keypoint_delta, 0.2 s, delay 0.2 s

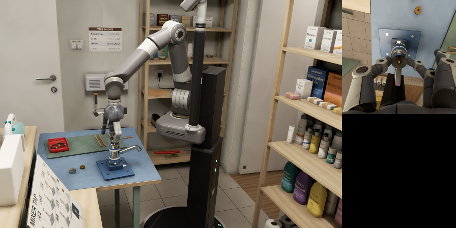R -251 655 1488, 0 100 0, -43 0 90, 36, tips 0 -30 175, 30 98 175, 0 29 178, -30 98 175. Base. Camera 834, 2 33 94, 100 -5 0

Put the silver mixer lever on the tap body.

R501503500493500513505500486t500516495i500500499m500476492r500499500 B500500500
